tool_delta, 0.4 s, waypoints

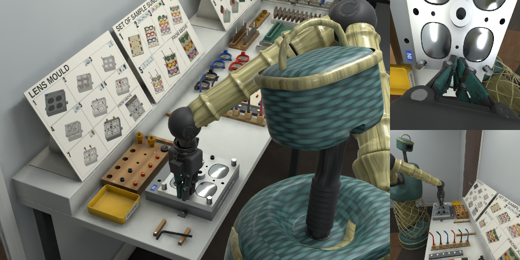R -30 1041 1140, 0 100 0, 80 0 -59, 6. Base. Camera 1115, 0 59 81, 100 1 0

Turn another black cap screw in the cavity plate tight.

R500500501500500504518 B500500500
